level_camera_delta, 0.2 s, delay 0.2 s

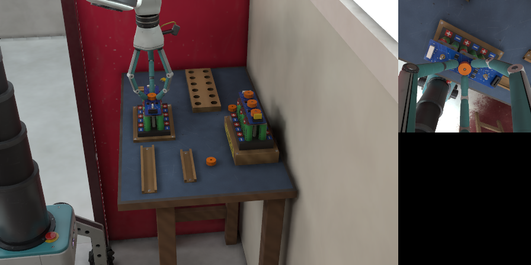R -134 706 1282, 0 100 0, 4 0 -100, 28, tips 0 -20 200, 18 10 199, -18 10 200. Camera 804, 0 55 84, 100 1 0

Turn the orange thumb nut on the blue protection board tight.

R500500500500557500479t500506499i493495499m506497498
